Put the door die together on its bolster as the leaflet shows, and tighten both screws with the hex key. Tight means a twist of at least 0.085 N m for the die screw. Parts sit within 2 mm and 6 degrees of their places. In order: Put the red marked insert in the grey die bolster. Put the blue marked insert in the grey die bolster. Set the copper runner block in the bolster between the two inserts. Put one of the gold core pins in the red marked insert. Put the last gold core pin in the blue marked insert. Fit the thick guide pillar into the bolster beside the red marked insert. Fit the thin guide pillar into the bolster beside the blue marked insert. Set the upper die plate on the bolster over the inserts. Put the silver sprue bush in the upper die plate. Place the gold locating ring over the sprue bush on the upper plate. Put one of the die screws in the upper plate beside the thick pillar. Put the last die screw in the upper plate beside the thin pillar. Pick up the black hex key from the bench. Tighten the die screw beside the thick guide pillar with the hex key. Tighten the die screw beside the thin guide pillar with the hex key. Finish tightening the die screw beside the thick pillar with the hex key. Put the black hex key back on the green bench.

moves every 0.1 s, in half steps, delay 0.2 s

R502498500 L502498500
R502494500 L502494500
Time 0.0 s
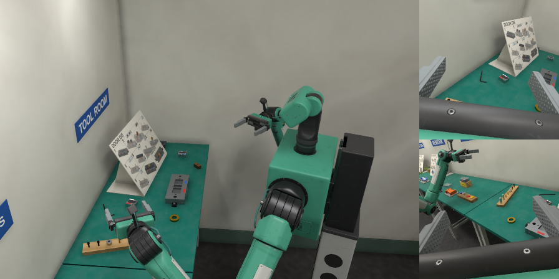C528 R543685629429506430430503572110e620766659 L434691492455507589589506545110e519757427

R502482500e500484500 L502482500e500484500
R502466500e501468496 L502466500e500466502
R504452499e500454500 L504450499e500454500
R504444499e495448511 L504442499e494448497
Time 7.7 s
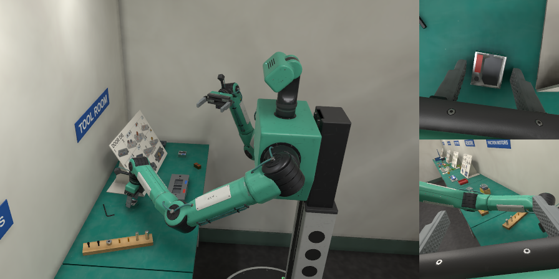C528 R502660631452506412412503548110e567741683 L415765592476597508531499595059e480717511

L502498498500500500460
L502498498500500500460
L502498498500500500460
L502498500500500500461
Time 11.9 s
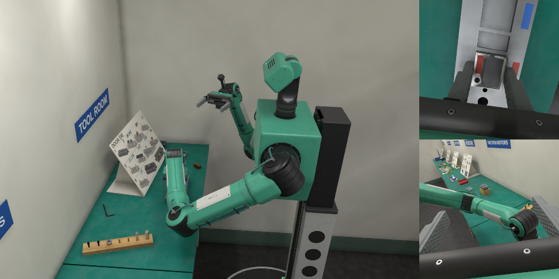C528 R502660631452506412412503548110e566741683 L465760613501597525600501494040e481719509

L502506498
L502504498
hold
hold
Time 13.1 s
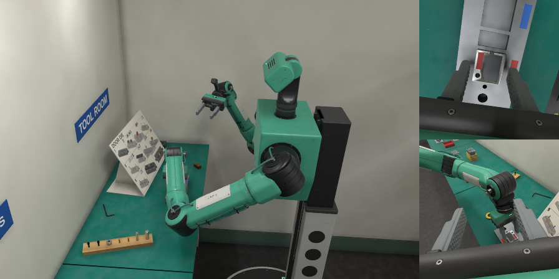C528 R495678645455533417411494546063e571736689 L465756612501597524600500496049e480718508

R469584569541494490500e530438555 L493468392496466503500e505506417
R467584571541492490500e530430558 L493474388497464505500e508504410
R469582571543492490500 L495478388497464505500e512504412
R469580573543492490500 L493480386497464505500e516502411
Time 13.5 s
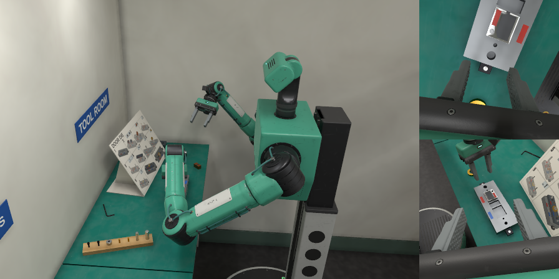C528 R488696660462559429409488539063e576727697 L463747595494597522599502515049e480718495

R468580573541492488500 L491480386497464506500e520500412
R468580575541490488500 L491480386499464506500
R469578573541490488500 L493480388499464506500
R470578575541490488500 L493480388501464506500
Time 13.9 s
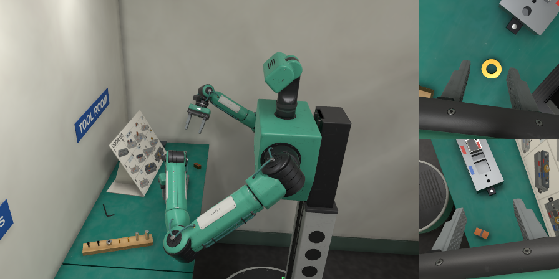C528 R481714675472580447405485528063e577716706 L462742572485597518591507540049e483718475

R470578575539490487500 L495480388501464506500
R470578575539488487500e459470514 L495480388501464508500
R471576572539488487500e454488504 L493478392501466508500
R471578569537488487500 L492480396503468508500
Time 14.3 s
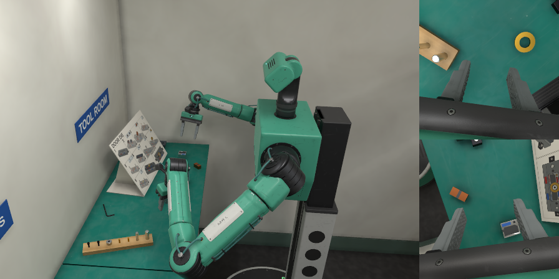C528 R475731691484594470402489516063e572706712 L460738549477596513578510562049e490717456

R474580560531490488500 L494484414503474506500
R478580549525492489500 L497488436503480506500
R486572528517496494500 L499492466501488504500
R493556509508498499500 L500496486
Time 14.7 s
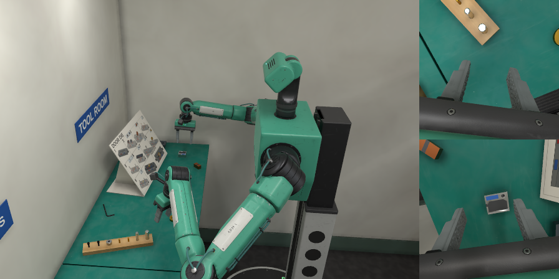C528 R469748706496600493400497506063e564705712 L458734528469595509561512578049e499713439

R500530500
R502510498
hold
hold
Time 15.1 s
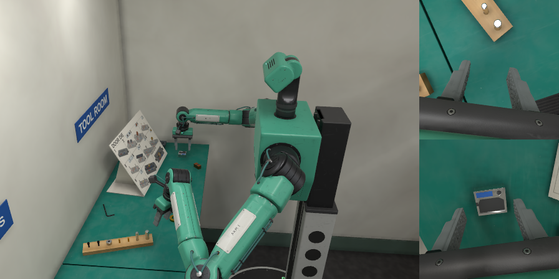C528 R467760710500600500400500503063e561708710 L458733524467594508557513581049e502711436

hold
hold
R501494496
hold
hold
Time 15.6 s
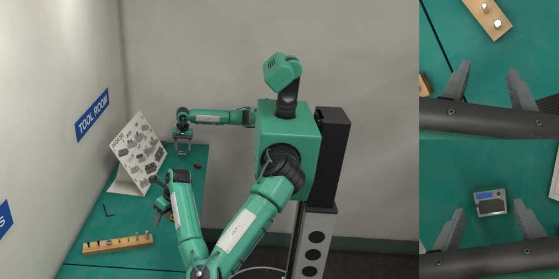C528 R467760710499600500400499503063e561708710 L458733524467594508557513581049e502711436

hold
R500514500502504498500 L502498498
R498530502502506498500e488522485
R498536500
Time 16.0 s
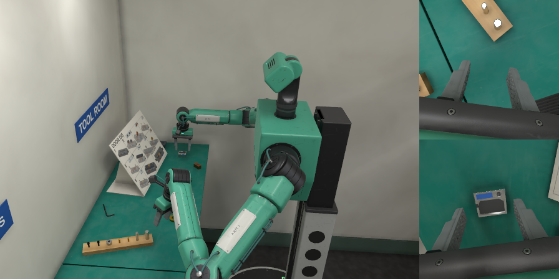C528 R467760710499600500400499503063e561708710 L458733524467594508557513581049e502711436

R500526500
R502514500
hold
R502498498
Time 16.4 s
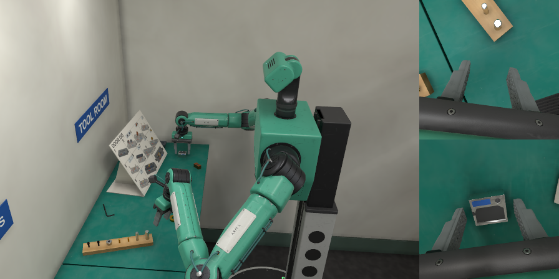C528 R466766710501600501400501506063e560711708 L458733524467594508557513581049e502711436

R502498498500500500460
R502498498500500500460
R502496500500500500460
R502496498500500500490
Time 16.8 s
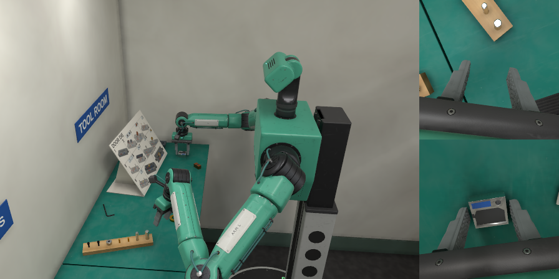C528 R467767710501600501400501506053e560711708 L458733524467594508557513581049e502711436

R502496498500500500490
R502496498500500500490
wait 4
R502488498
R501478496500502500500
R502462488500508502500
R502450471500516502500
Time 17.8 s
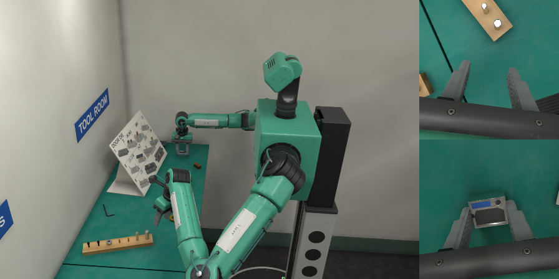C528 R467766710501600500400501506044e560711708 L458733524467594508557513581049e502711436

R504448441500532500500e491512491
R503454415500548500500e483530480
R502468399500556500500e481528480
R504476395500560500500e478514487
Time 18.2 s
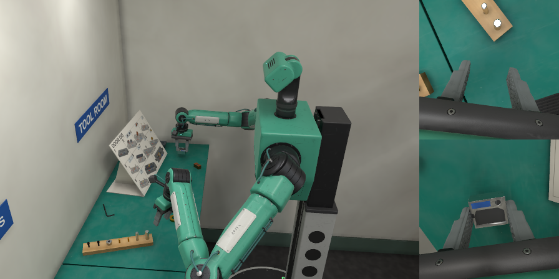C528 R467757702500600500403500523044e559710709 L458733524467594508557513581049e502711436

R504482395500560500500e473500496
R504484395498562502500e468490500
R504484395498562502500e464490499
R504484395498560500500e456496490
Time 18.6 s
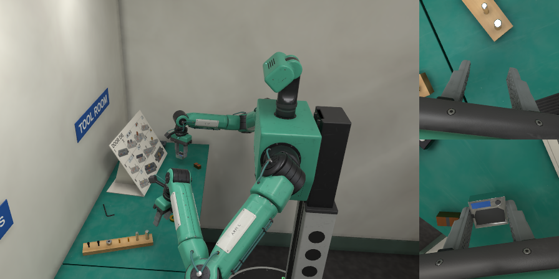C528 R467753680500600501421500561044e555714706 L458733524467594508557513581049e502711436

R504484393498560500500e450496487
R504484395500562500500e444492487
R504486395500562500500e440490486
R504490395498562500500e438500476
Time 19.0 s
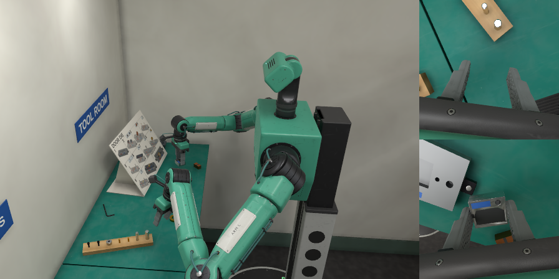C528 R467751659500600500454500589044e547712705 L458733524467594508557513581049e502711436

R504502398498558500500e443508469
R504516413500552500500e452522462
R502530443500534500500
R502538473500516500500
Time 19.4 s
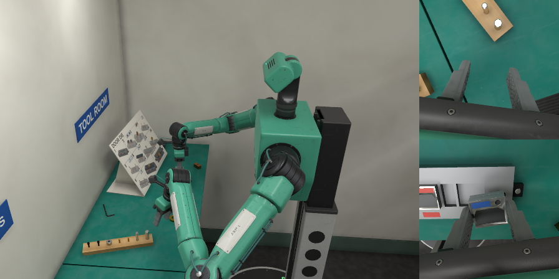C528 R467750638500600500494500600044e535712701 L458733524467594508557513581049e502711436

R503526494 L504498499
hold
hold
hold
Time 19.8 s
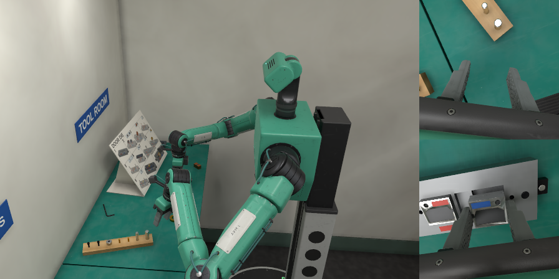C528 R467757632501600501506499600044e533716696 L458733524467594508557513581049e502711436

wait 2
R502496502
hold
R502498502
hold
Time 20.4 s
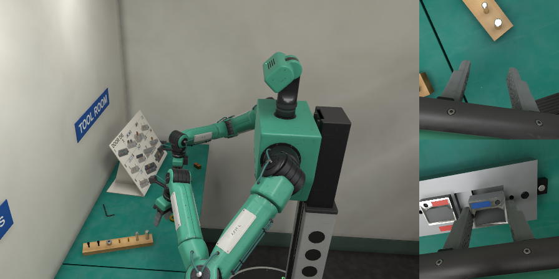C528 R467757632500600500506500600044e533716696 L458733524467594508557513581049e502711435

hold
hold
R500502500500502500500
R498508500
R498510498
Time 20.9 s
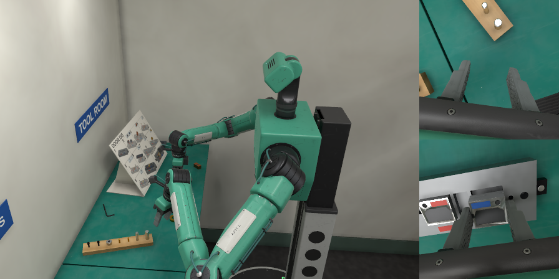C528 R467757632500600500506500600044e533716696 L458733524467594508557513581049e502711435

R500508500
R502506500
R504506499
hold
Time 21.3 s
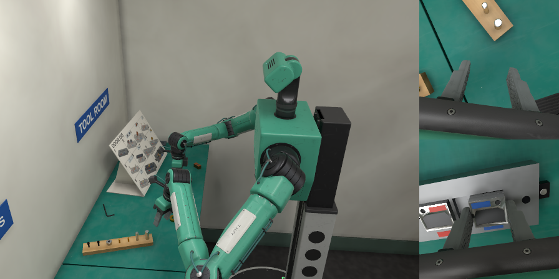C528 R466759633501600500506500600044e533717696 L458733524467594508557513581049e502711435

hold
hold
R502502500
R502508500
hold
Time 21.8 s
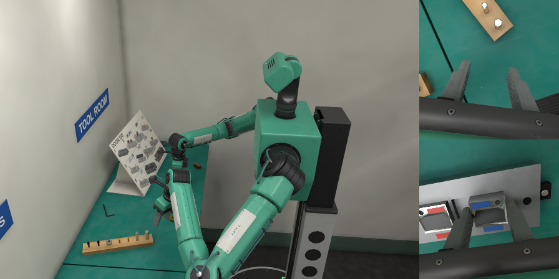C528 R466760632500600500506500600044e534717696 L458733524467594508557513581049e502711435

R502500500
hold
hold
R502498500498500500510
R502498500498500500509
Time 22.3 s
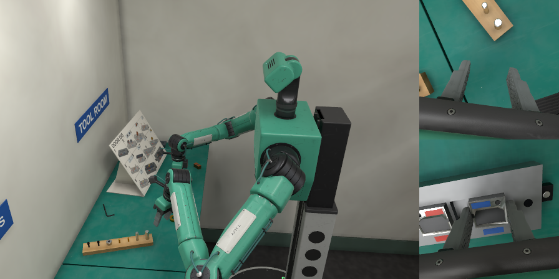C528 R466762633501600500506500600044e534718696 L458733524467594508557513581049e502711435

hold
hold
R502494500
R502482500
R505464505502498502500
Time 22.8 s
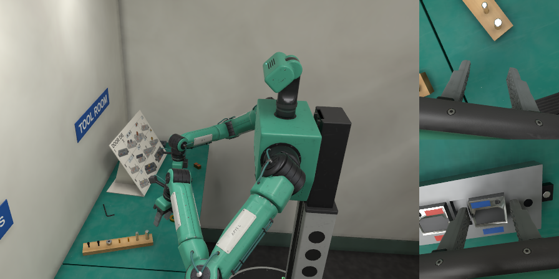C528 R466762633500600499506501600054e534717696 L458733524467594508557513581049e502711435

R508450515503492506500
R515452538506482515507 L502498500
R527464565511468523500
R536478584514460526500
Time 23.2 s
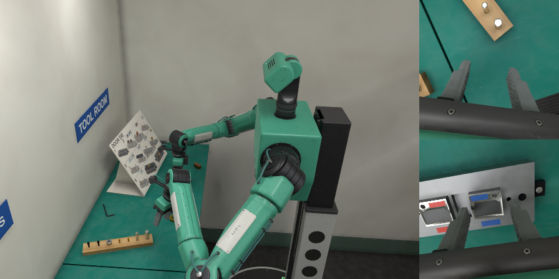C528 R467756634499600501504500600053e534715698 L458733524467594508557513581049e502711435

R539490592515456522500
R543496591514456512500
R544498587510458501500
R546498587504458487500
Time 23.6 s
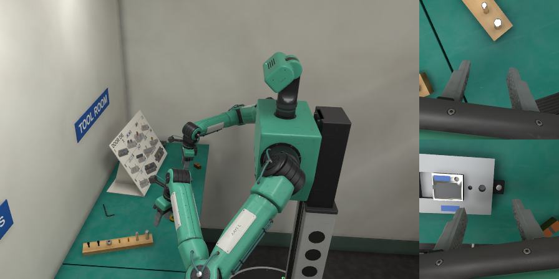C528 R473751650481598507479489597060e550701711 L458733524467594508557513581049e502711436

R550500586499456476500
R549512582496458470500
R544528571494464473500
R533540550495474478500
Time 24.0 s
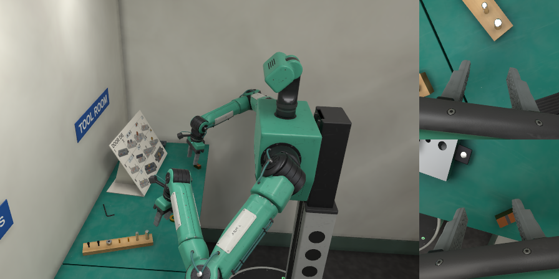C528 R481751666483598506453486587060e565682720 L458733524467594508557513581049e502711435

R517544524496486488500
R507534505
R504516497
hold
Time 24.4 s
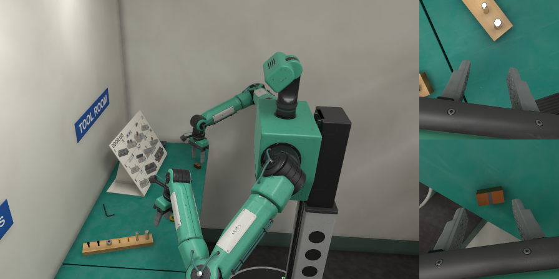C528 R489758679500600500433500574060e569677721 L458733524467594508557513581049e502711436

R502498498
hold
hold
hold
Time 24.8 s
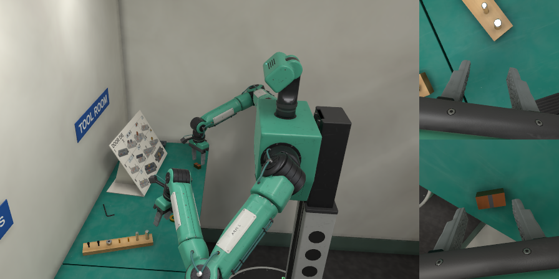C528 R489761679500600500433500574060e568678721 L458733524467594508557513581049e502711436

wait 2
R498512498
R494526499502500500500
R496530499
R500524498
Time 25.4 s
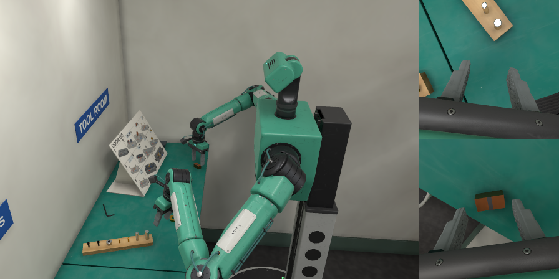C528 R489762679500600500433500574060e568679721 L458733524467594508557513581049e502711436

hold
hold
hold
R500498498500500502460
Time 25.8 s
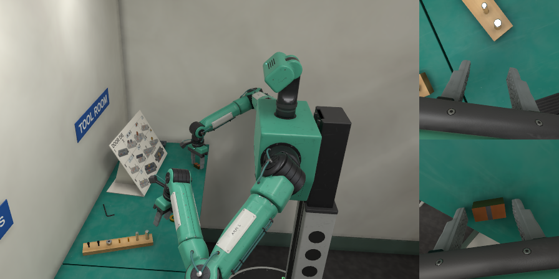C528 R488767679501600501433500574060e567682720 L458733524467594508557513581049e502711436

R500498500500500502460
R502498500500500500460
R502498500500500500490
R502498498500500500490
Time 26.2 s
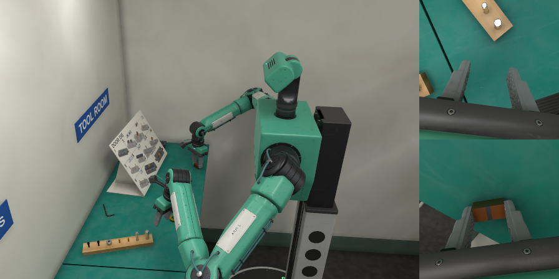C528 R488767679500600501433499574040e567682720 L458733524467594508557513581049e502711436

R502498498500500500490
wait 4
R502490498
R501480496
R496462486500496500500
R490448471500490500500
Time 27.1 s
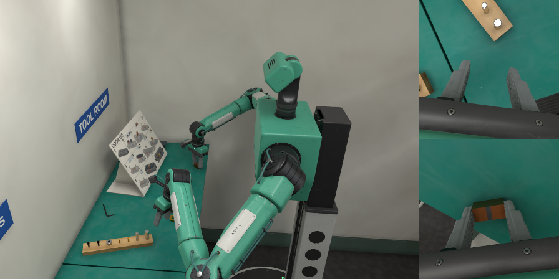C528 R488766679500600501433500574039e567682720 L458733524467594508557513581049e502711436

R478448442500478500500
R468456415500468500500
R464468400500462500500
R462474398500460500500
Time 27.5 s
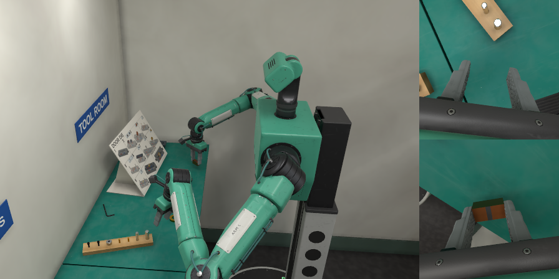C528 R486758673500600500427500568039e564683720 L458733524467594508557513581049e502711436

R462480396500458500500
R462482396500458500500
R464482396500460500500
R462486396500460500500
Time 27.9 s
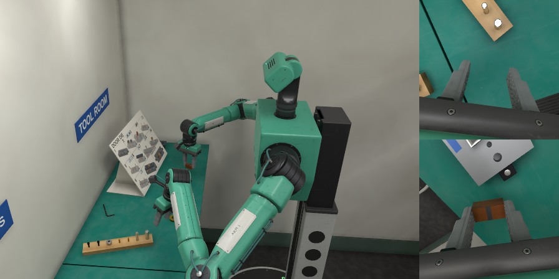C528 R477752652500600500411500545039e549698712 L458733524467594508557513581049e502711436

R463498402500462500500
R468512410498464502500
R480530438498476502500
R492538473500488500500
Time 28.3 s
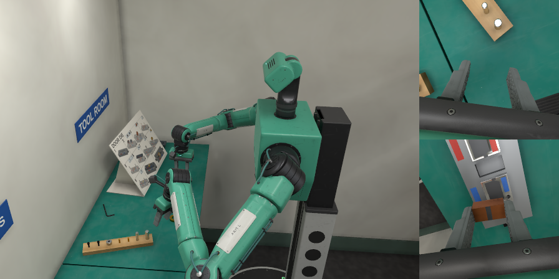C528 R469751631501600501402501517039e530708700 L458733524467594508557513581049e502711436

R499528494
hold
hold
hold
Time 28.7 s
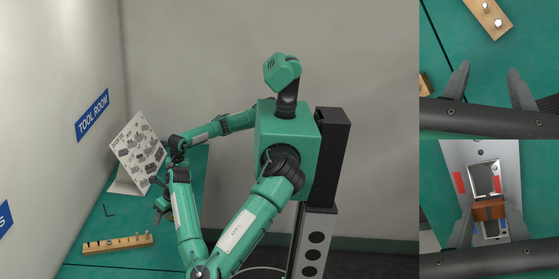C528 R466757623501600501400501506039e525712694 L458733524467594508557513581049e502711436

hold
hold
R504498501
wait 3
R498500500
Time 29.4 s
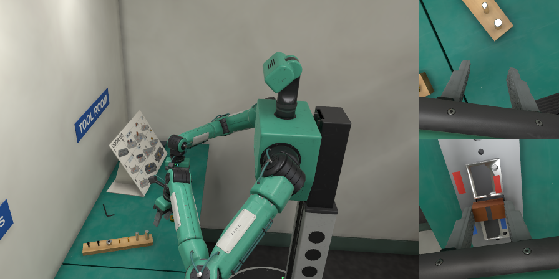C528 R466757623501600500400501506039e525712694 L458733524467594508557513581049e502711435

R496504501500500502500
R498506500
R502506500
R502508500
R502508500
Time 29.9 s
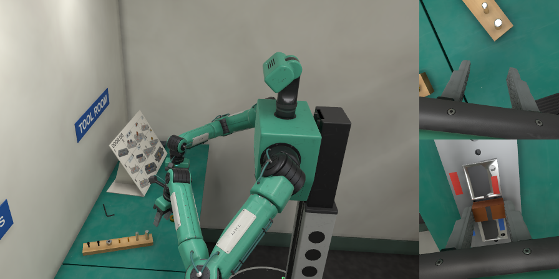C528 R466758623500600501400500506039e525712694 L458733524467594508557513581049e502711436

hold
hold
R502498500
hold
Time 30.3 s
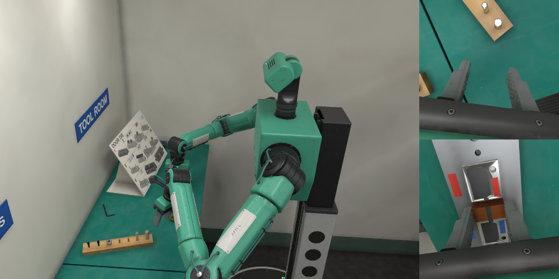C528 R466760623500600500400500506039e525713694 L458733524467594508557513581049e502711436

hold
R502504500
R502508500
R502506500
R502502500
hold
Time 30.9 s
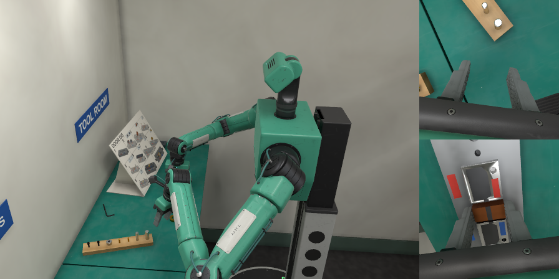C528 R466761623500600501400500506039e526713694 L458733524467594508557513581049e502711436

hold
R502498500500500500510 L502486500
R502496500500500500509 L498476500502498500500
R502486500 L476478503504486499500
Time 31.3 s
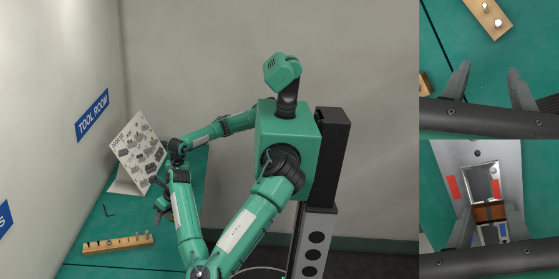C528 R466762623500600501400500506039e526713694 L458733524467594508557513581049e502711436

R500472502500502500500 L451490509504472501472e473500528
R498454516500508502500 L427516514506458503500e473510538
R495442537503516506500 L413540514510450503500
R491442568505528509500 L409554514511448505500
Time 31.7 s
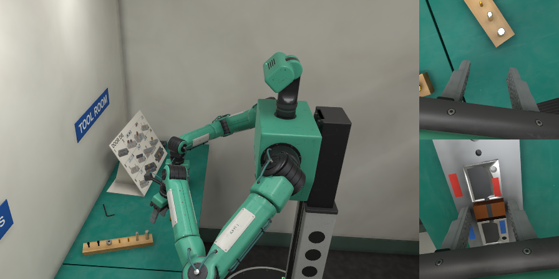C528 R466759623500600500400500506048e525713694 L453730524467594507549511587041e499711438

R488450592506540513500 L411560514511450507500
R486460609504546518500 L419566515511454507500
R487466613505546520500 L429568512509458507500
R485470611503546520500 L455562508507472505500
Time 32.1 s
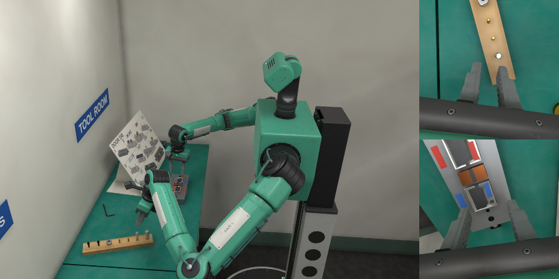C528 R464748636494600504403493525048e530706701 L434740527463593501515505599021e495716448

R485472611503548520500 L480554503
R485470611501548520500 L496534499500496502500
R486470609501546520500
R486470609499544522500
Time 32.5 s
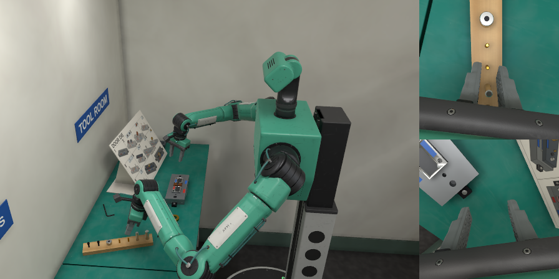C528 R460742660483598510419480555048e543696711 L423753529461592498494500600021e495722455

R486472605497542521500
R487474586496534519500
R492480562498526514500
R496488531501514508500
